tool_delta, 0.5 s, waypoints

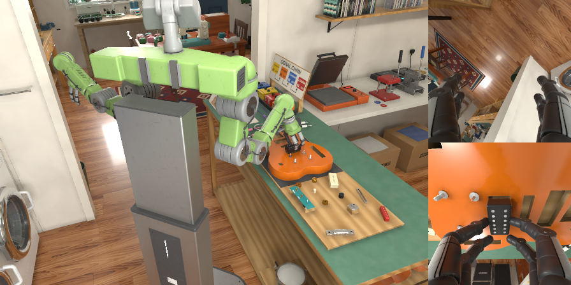R 363 869 1367, 31 94 11, -33 0 94, 32, tips 18 -24 146, 18 24 146, -18 20 147, -18 -20 147. L -733 660 1649, 0 84 54, -54 45 -71, 126, tips 18 74 147, 18 -74 147, -18 -74 147, -18 74 147. Base. Camera 966, -3 52 85, 100 5 0

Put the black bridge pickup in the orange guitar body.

R505501512500500500485t500516494i500477492m500475488r500525489 L500500500 B500500500
